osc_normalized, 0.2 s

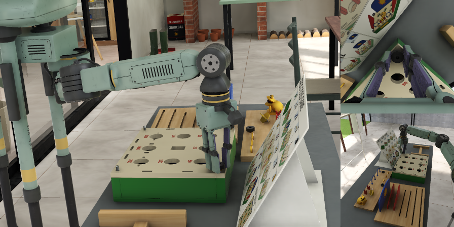R 725 -391 103, 0 0 -100, -75 -66 0, 25. Base. Camera 876 -1640 611, -20 94 -29, 98 18 -7

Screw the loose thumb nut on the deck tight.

[-0.002, 0.002, -0.001, 0.006, -0.002, -0.659, 1.00, 0.000, 0.000, 0.000]
